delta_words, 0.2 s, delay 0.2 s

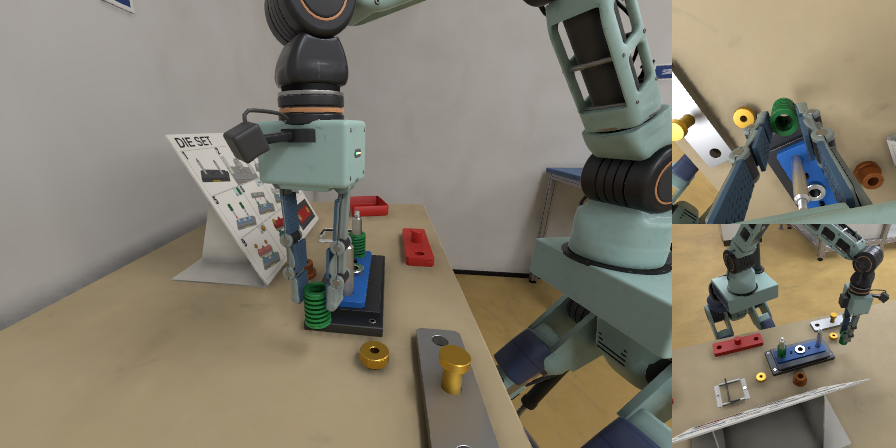R -25 175 313, -1 100 0, -93 -1 36, 31. Base. Camera 272, 0 30 95, 100 1 0

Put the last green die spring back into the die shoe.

R right 21 up 79 away 47 ccw 7 close 31
